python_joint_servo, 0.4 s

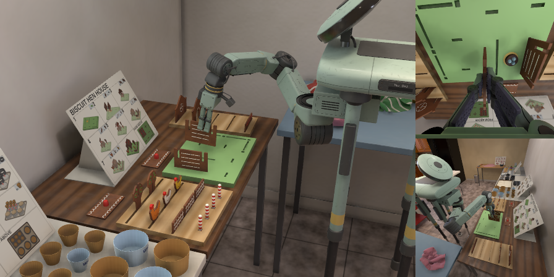R joints 64 105 -63 126 -73 97 -111, 614 16 132, 22 -1 -98, 4 100 0, 6. Torso joints 555. Base. Camera 57 1610 926, 29 -85 -45, -95 -33 1
arm.servo_j([1.120, 1.840, -1.101, 2.200, -1.279, 1.696, -1.940])
arm.gripper.move(0.006)
torso.move(0.555)
base.move(0.000, 0.000, 0.000)

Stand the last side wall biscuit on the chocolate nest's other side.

arm.servo_j([1.048, 1.841, -1.166, 2.262, -1.316, 1.629, -1.886])
arm.gripper.move(0.008)
